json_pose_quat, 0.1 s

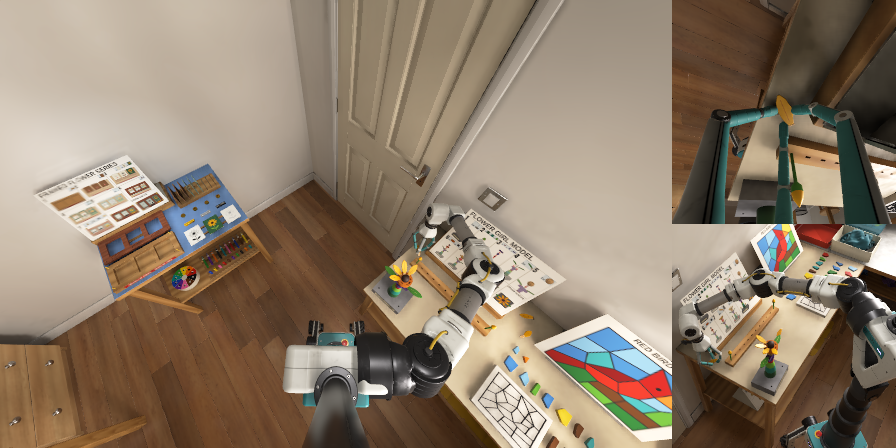R 542 -447 15, -22 2 -98, -82 -55 17, 23, tips 0 -17 199, 16 10 200, -15 8 199. Base. Camera 52 -9 1156, 49 1 -87, 2 -100 -1
{"arm": {"position": [0.542, -0.447, 0.015], "rotation": [0.043, 0.874, -0.473, -0.101], "gripper": 0.023, "thumb": [0.000, -0.017, 0.199], "index": [0.016, 0.010, 0.200], "middle": [-0.015, 0.008, 0.199]}, "base": [0.000, 0.000, 0.000]}

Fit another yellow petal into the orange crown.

{"arm": {"gripper": 0.005, "thumb": [0.000, -0.010, 0.198], "index": [0.007, 0.004, 0.197], "middle": [-0.008, 0.005, 0.197]}}
